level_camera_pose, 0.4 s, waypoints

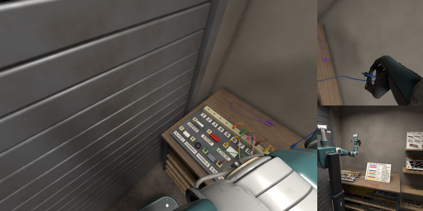R 638 188 306, 47 87 -16, 34 -2 94, 1, tips 18 34 107, 19 55 108, 6 45 63, -10 43 55, -22 42 51. Base. Head -25 52. Camera 1594, 0 79 62, 100 0 0
R660547327547587484534498594001t500500500i500500500m500500500r500500500l500500500 B500500500 E500500

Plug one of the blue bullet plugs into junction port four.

R660547327546587484535498594000t501509495i501491495m500500499r499500500 E504500
